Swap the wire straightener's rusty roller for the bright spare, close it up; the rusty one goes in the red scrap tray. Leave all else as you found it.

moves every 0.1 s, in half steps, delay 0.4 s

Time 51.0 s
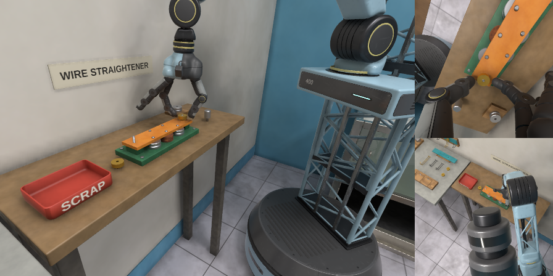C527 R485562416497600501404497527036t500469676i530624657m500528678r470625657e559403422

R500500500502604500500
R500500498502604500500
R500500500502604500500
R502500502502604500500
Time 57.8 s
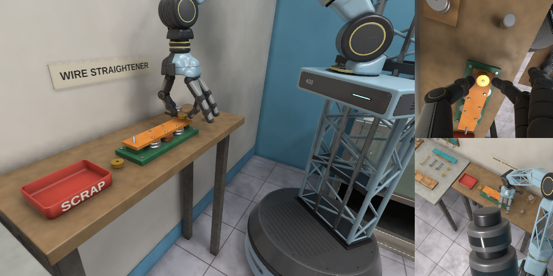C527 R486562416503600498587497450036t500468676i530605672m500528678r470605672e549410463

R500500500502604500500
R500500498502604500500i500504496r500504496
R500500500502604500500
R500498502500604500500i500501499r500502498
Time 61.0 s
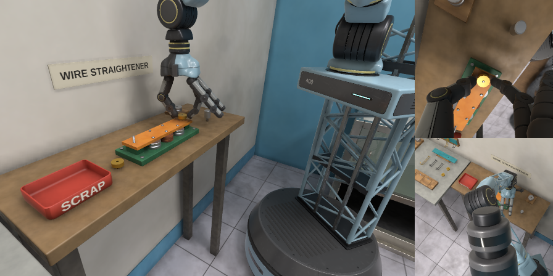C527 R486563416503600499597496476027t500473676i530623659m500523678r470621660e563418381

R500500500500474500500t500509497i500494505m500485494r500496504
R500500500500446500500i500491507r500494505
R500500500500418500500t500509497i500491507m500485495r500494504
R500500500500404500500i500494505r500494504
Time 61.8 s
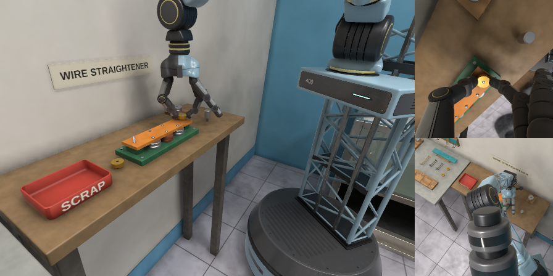C527 R486563416503600501597497525022t500475675i530610669m500521678r470611668e563415387

R500500500500392500500r500495503
R502498500500394500500r500495503
R502500500498396500500
R500500502498396500500
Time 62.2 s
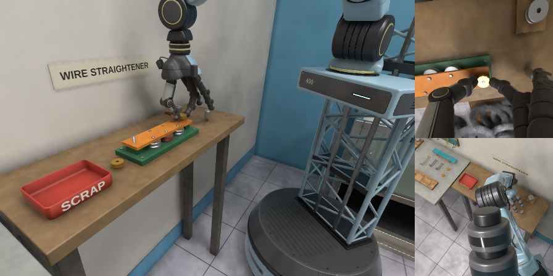C527 R486563416502600503552496585022t500475675i530607671m500521678r470604672e561410397

R502498502498396500500
R500500500500396500500
R500500500500396500500
R500500500498396500500
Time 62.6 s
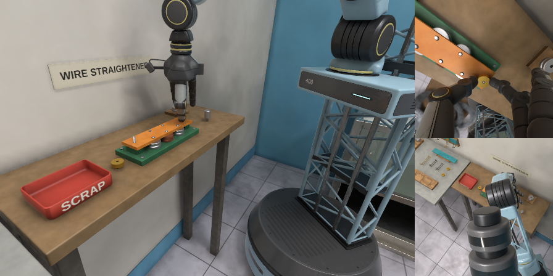C527 R485563416499600503479497598022t500475675i530606671m500521678r470599675e561406407

R502500502498396498500
R502500502498396500500
R500500500500396500500
R500500500500396500500
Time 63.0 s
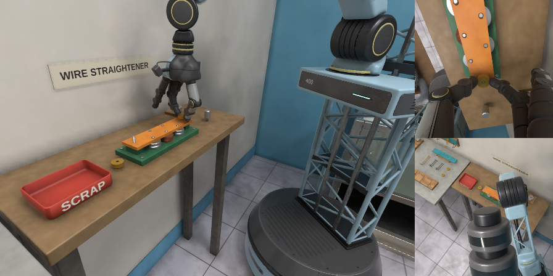C527 R485563416497600502418496556022t500475675i530606671m500521678r470599675e559404418

R500500500498396500500
R500500502498396500500
R500500502498396500500
R500500500500396498500
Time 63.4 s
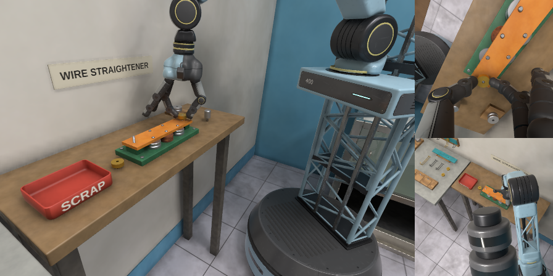C527 R485563416496600500401496484022t500475675i530606671m500521678r470599675e557403429

R500500500500396500500
R500500500498396500500
R500500500498396500500
R500500500500396500500
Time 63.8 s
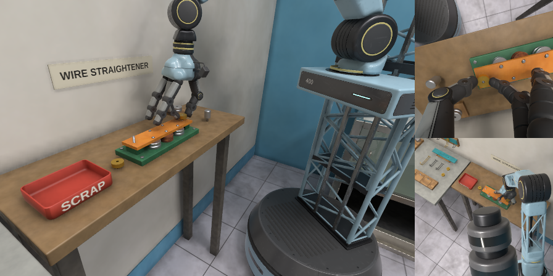C527 R486563416498600497439497421022t500475675i530606671m500521678r470599675e555404441

R500500500500396500500
R500500500498396500500
R500500500498396500500
R500500500500394500500
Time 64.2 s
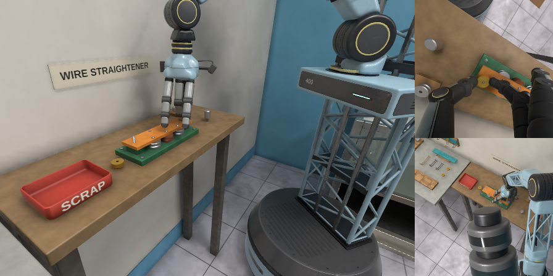C527 R486563416500600497509497400022t500475675i530606671m500521678r470599675e552406451

R500500500500392500500
R500500500500394500500
R500500500498396500500
R500500500500396500500
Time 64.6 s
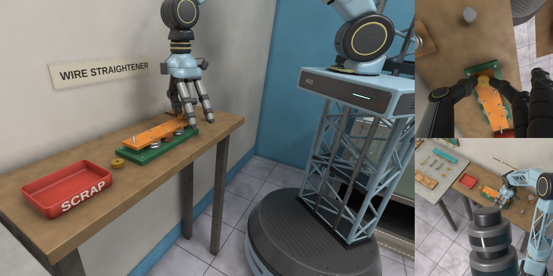C527 R486563416502600498575497434022t500475675i530606671m500521678r470599675e549410462

R500500500500396500500t500508498m500488496
R500500498500406500500t500503499m500495498
R500500500498418500500t500499500m500501500
R500500500498458500500
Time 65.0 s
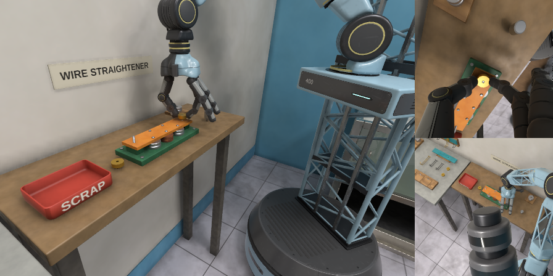C527 R486563416503600500600497505022t500475675i530606671m500521678r470599675e546415471

R502500500500504500500t500499500
R502500498500552500500t500499500m500501500
R500498498500584500500t500498500m500502500
R500498500500600500500t500494500i500504497m500506500r500506497
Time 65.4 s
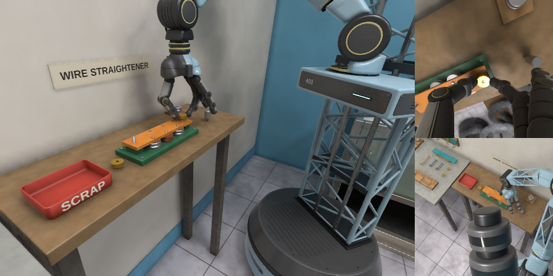C527 R486563416503600502583497556025t500474676i530606671m500522678r470599675e544419478

R500496500502604500500t500494500i500510493r500514491
R500496500500606498500t500496500i500510493r500518488
R500496500500608498500t500499500i500510492r500516488
R500498502500608500500t500502500i500507494r500512490
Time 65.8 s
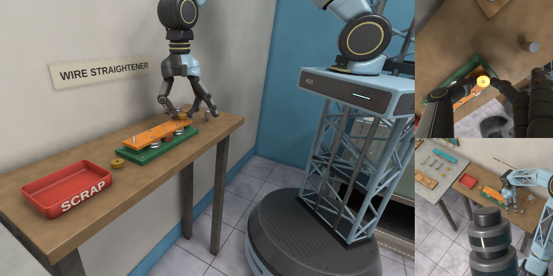C527 R486563416503600500600497508030t500471676i530607671m500525678r470600674e546415472

R500498500502606500500t500502500r500508493
R500498500502604500500
R500500500500604500500i500505496r500503498
R502500500500604500500i500505496r500502499
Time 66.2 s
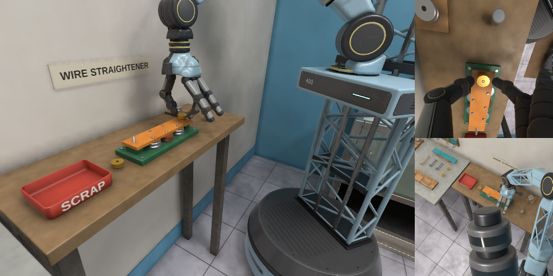C527 R486562416503600497577496436037t500468676i530616664m500528678r470619662e550409462

R500500500500604500500i500505496
R498500500502602500500i500505495
R500498500502602498500
R500498500500604500500i500504497
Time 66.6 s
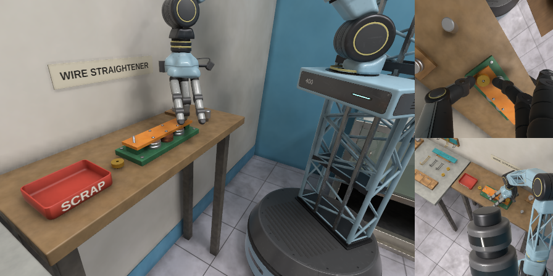C527 R486562416500600496512496401036t500469676i530619662m500529678r470625657e553406452

R500500500500604500500i500505496
R500500500502604500500
R500500500502602500500i500501499
R500500500502602500500
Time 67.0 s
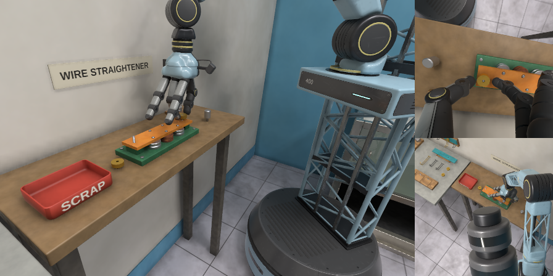C527 R485562416498600497441496419036t500469676i530621661m500529678r470624658e555403441

R502500500500604500500i500501499
R502500500500604500500e510502453
R500500500502604500500
R500500500502604500500
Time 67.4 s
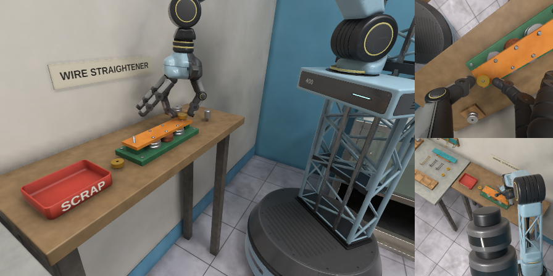C527 R485562416497600499402496481036t500469676i530623658m500529678r470624658e558402430

R500502498502604500500
R502502500502602500500
R500502500500602500500
R500504500500604500500
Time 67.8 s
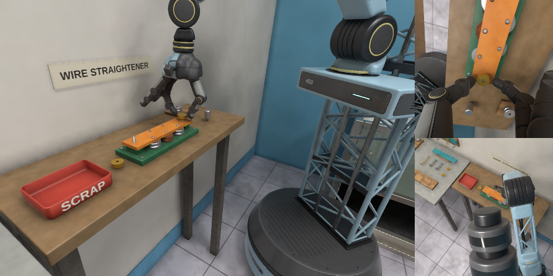C527 R485562416497600502416497554036t500469676i530623659m500529678r470624658e560403419

R500504500502604500500
R500502500502604500500t500502500m500497500
R500502500502604500500t500505500m500494500
R500502502502592500500
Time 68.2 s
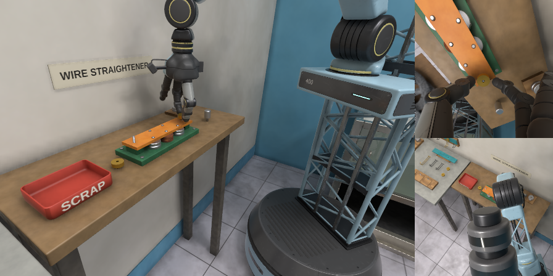C527 R486563416499600503475497597036t500469676i530623659m500529678r470624658e561406408

R500502500500554500500t500504500m500494500
Rt500501500m500498499
Rt500503499i500500499m500493497r500499501
Rt500507497i500496503m500488495r500495504
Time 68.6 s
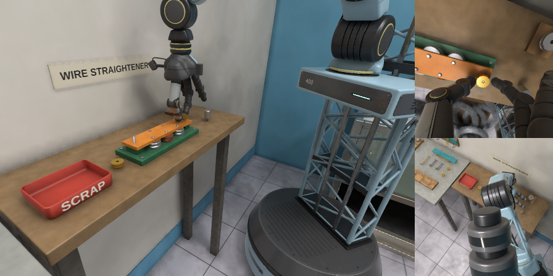C527 R486563416502600503546496589028t500472676i530623659m500524678r470624658e562410398

R500500500500490500500t500511496i500493506m500483494r500491507
R500500500500464500500t500512496i500493505m500481493r500492507
R500500500500436500500t500512496i500495504r500492506
R500500500500412500500t500513496i500495503m500482493r500492506
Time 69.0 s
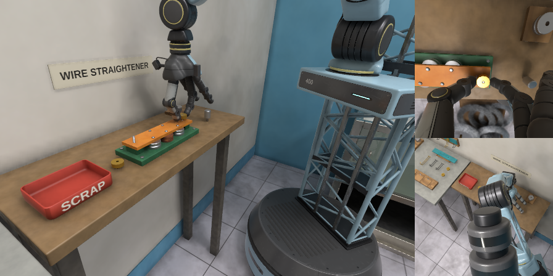C527 R486563416502600503553497585026t500473676i530619662m500522678r470623659e562410397

R500500500500398500500i500493504r500492505
R500500500500392500500i500495503r500492505
R500498500498392500500i500493504r500493504
R500500500498394500500i500493504r500493504
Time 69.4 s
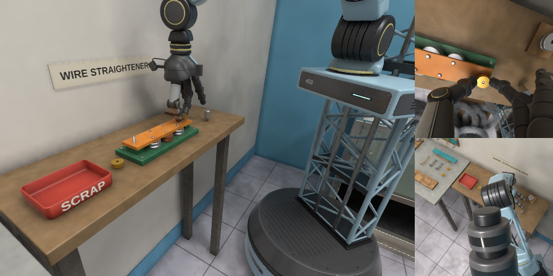C527 R486563416500600503515497599023t500474675i530612668m500521677r470612667e561408402

R500500500498396500500
R500498500500398500500i500495502r500495502
R500500500500398500500
R500500500498398500500i500496501r500497501
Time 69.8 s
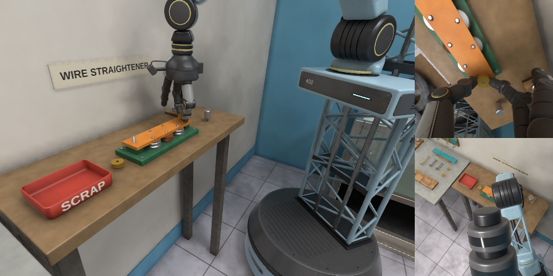C527 R485563416498600503441497581023t500475675i530603672m500521677r470603672e560405413

R500498500498396500500i500496502r500496502
R500500500500396500500
R500500500500398500500
R500500500498398498500
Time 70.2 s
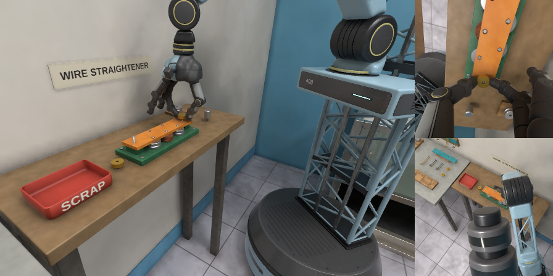C527 R485563416496600501402496520023t500475675i530598675m500521677r470598675e558403424

R500500500498398498500
R500500500498398500500
R500498500498396500500
R500500500500396500500
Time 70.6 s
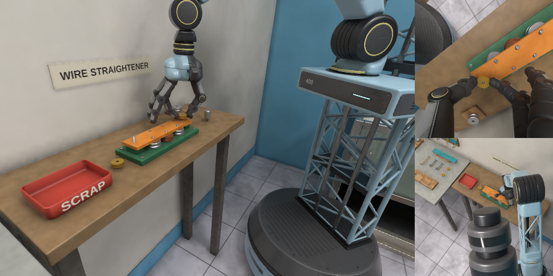C527 R485563416497600498415497448023t500475675i530595676m500521677r470595676e556403435

R500500500500398500500
R500498500498396500500
R500498500498394500500
R500498500498392500500
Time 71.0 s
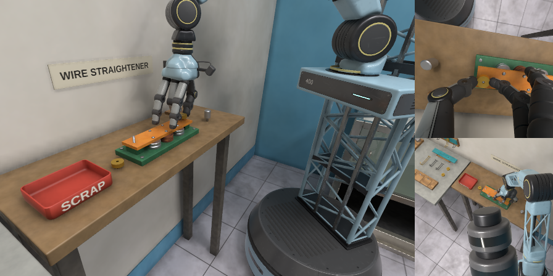C527 R486563416499600497473497404023t500475675i530595677m500521677r470595676e553405446

R502498500500392500500
R500498500500392500500e486522556
R500498500498392500500
R500498500498394500500
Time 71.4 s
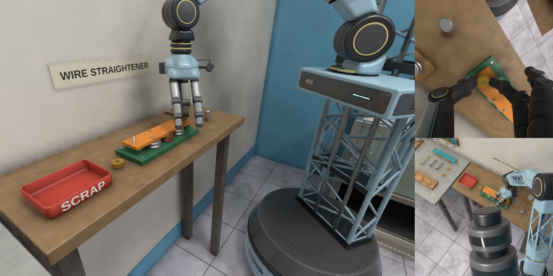C527 R486563416502600497547497412023t500475675i530595677m500521677r470595676e551408457

R502498500500396500500
R500498500500402500500
R500498500500414500500
R500498500498438500500
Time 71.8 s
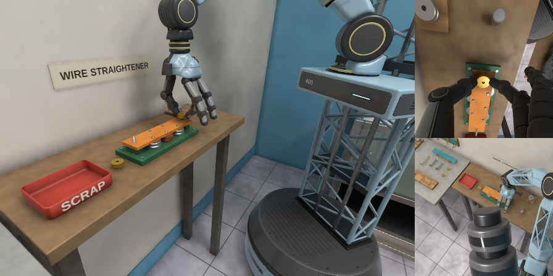C527 R486563416504600499595496470023t500475675i530595677m500521677r470595676e547413468

R500494498500468500500
R500488500500492500500
R500482500
R502482500
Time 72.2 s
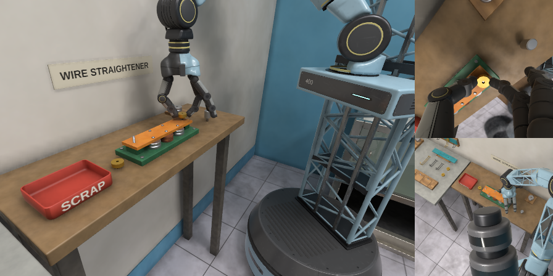C527 R486562416503600501595496530023t500475675i530595677m500521677r470595676e545417476

R500488500
R500496500
hold
hold
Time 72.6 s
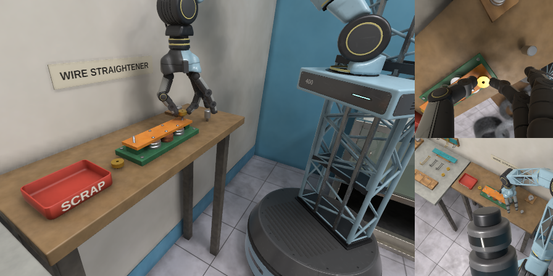C527 R486559416503600501594496534023t500475675i530595677m500521677r470595676e547416476

R502490498500516500500
R509480496500536500500
R527482490500562500500
R543492481500582500500
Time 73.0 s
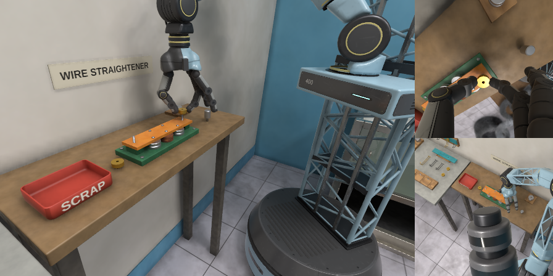C527 R486559416503600501594496534023t500475675i530595677m500521677r470595676e547416476

R552508477500592500500
R552518477502594500500
R551526481500594498500
R547532484500592498500
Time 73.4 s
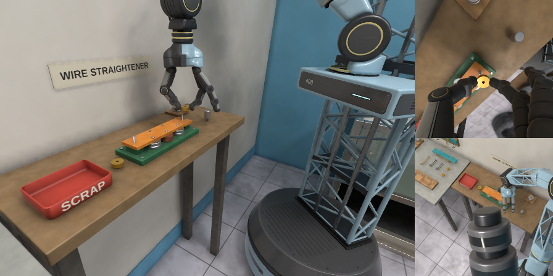C527 R491556414503600500600496494023t500475675i530595677m500521677r470595676e552409470

R543538489500592500500
R534548495500594500500
R522552501500588500500
R511544505500570498500
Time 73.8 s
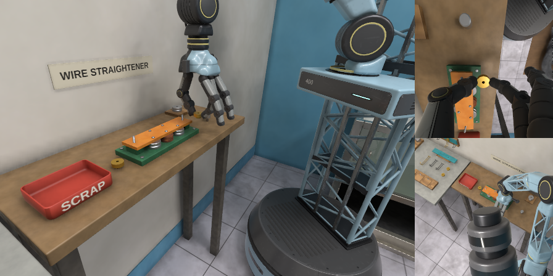C527 R501561410503600498574496433023t500475675i530595677m500521677r470595676e557404458

R505532503500546498500
R502522502502522500500
R500516502
hold
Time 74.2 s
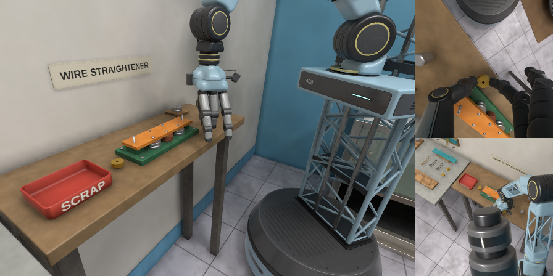C527 R506571409501600496522496402023t500475675i530595677m500521677r470595676e555404447

R500502500
hold
hold
R500500500t500508497m500488496
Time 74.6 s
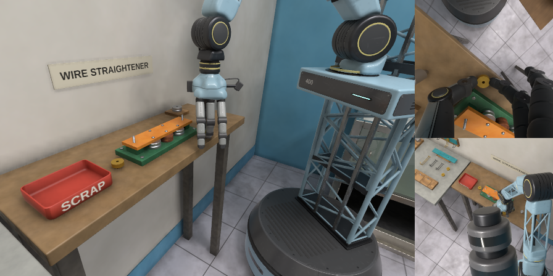C527 R506575409501600497512497401023t500475675i530595677m500521677r470595676e553405444

Rt500502499m500497499
R500498500498500500500t500499500m500501500
R500496500
R500484500t500499500
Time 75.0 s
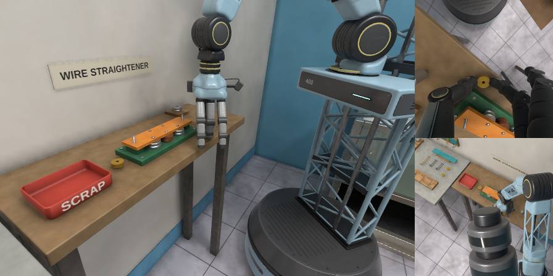C527 R506575409500600497512497401023t500475675i530595677m500521677r470595676e553405444

R500468500t500499500m500500499
R500444500t500496500i500502499m500503500r500502499
R500432500t500494500i500516492m500507500r500516492
R500438500i500520488m500507501r500520488
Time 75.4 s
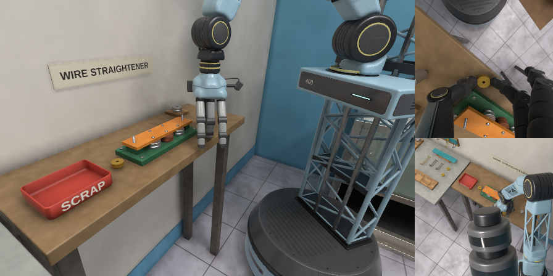C527 R506574409501600497512496401026t500473675i530595677m500523678r470595676e554405445

R500456500i500521486r500520487
R498478500t500499501i500515489r500512491
R500494500i500511491r500510492
Ri500506495
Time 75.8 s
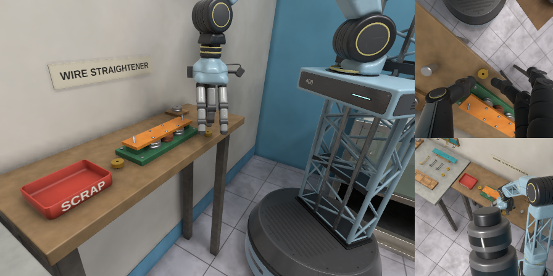C527 R507561409500600497512497401036t500469675i530607670m500528678r470609670e563399448

Ri500503497r500505496
Rt500499500m500501500r500505496
Rt500491503m500509503
Rt500471506m500528505r500503497
